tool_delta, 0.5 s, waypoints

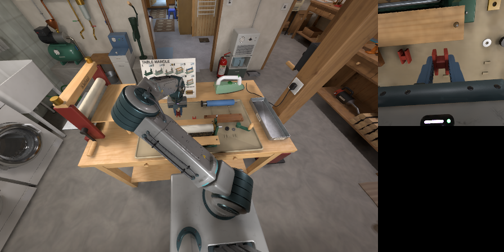R -69 610 543, -1 100 -1, -100 -1 -8, 25. Base. Camera 741, 0 81 59, 100 0 0

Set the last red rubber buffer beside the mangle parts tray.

R470493599500499500490 B500500500
